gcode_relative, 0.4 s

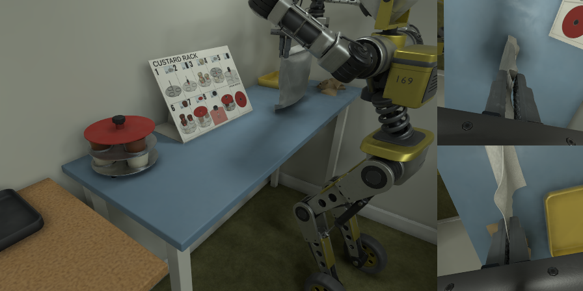R 418 -170 250, 0 0 -100, 98 18 0, 2. L 370 100 249, 0 0 -100, 98 18 0, 10. Base. Camera -344 1077 463, 66 -59 -46, -66 -75 0

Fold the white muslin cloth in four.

T1 G91 G1 X-19.6 Y-3.7 Z-17.4 A0.0 B0.0 C0.0 S0.2
T2 G91 G1 X-19.9 Y-3.2 Z-16.5 A0.0 B-0.1 C0.5 S5.0
